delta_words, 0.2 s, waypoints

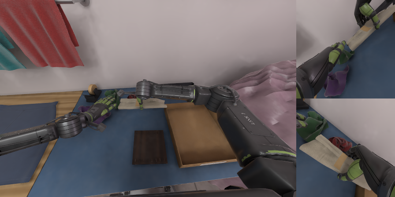R -42 466 408, 0 100 -1, -9 1 100, 63, tips 15 4 124, 21 83 125, 4 82 125, -13 81 122, -28 90 109. L -229 476 322, 6 95 29, -19 30 -94, 30, tips 56 -104 74, 26 -144 97, 4 -154 102, -18 -145 97, -40 -125 83. Base. Head -3 46. Camera 1343, 0 72 69, 100 0 0

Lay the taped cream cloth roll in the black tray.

R right 1 away 1 close 15t500519499i499489499m500497500r500497500l500500500 L right 1 away 1 close 1t499500500i500500500m500501500r500500500l500500500 B502497500
